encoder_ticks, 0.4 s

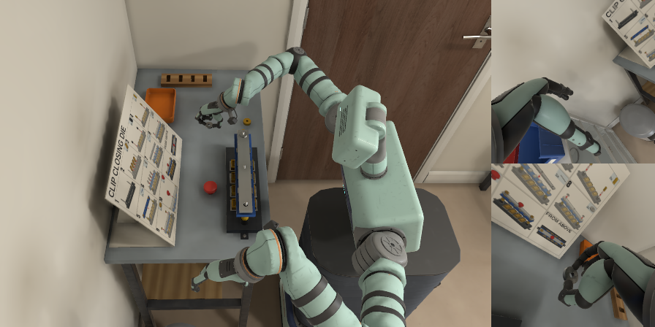R joints 63 85 -32 122 93 -104 102, 540 -320 110, 1 -1 -100, 95 -31 1, 11, tips 14 22 90, 15 55 92, 5 37 54. L joints 129 99 -72 109 131 -107 74, 498 321 323, 0 0 -100, -100 0 0, 81, tips 13 10 103, 18 -89 104, 3 -90 105. Torso joints 127. Base. Camera 504 681 1195, -6 -61 -79, -100 3 5
2762,3021,1684,3441,3111,867,3213,11,14,22,90,15,55,92,5,37,54,3512,3175,1226,3286,3540,836,2894,81,13,10,103,18,-89,104,3,-90,105,127,0,0,2048

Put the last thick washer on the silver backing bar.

2943,2916,1569,3531,3219,688,3432,7,15,24,89,16,52,91,5,37,54,3512,3176,1226,3286,3540,837,2894,81,13,10,103,18,-89,104,3,-90,105,127,0,0,2048
